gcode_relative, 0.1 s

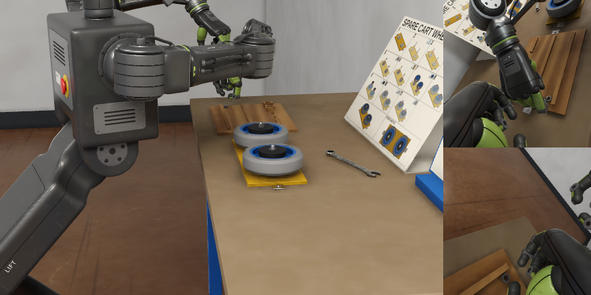R 428 277 25, 0 4 -100, -22 97 4, 11, tips 18 29 106, 18 66 107, 7 44 74, -10 40 66, -21 39 60. L 424 369 119, -1 0 -100, -50 87 0, 11, tips 17 -28 106, 17 -66 108, 6 -44 74, -9 -40 66, -21 -39 59. Base. Camera -329 -1496 508, 37 88 -31, 92 -39 -2

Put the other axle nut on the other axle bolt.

T1 G91 G1 X0.0 Y0.9 Z-6.7 A-0.1 B0.0 C0.3 S11.5
T2 G91 G1 X0.0 Y0.0 Z0.0 A0.0 B0.0 C0.0 S11.6
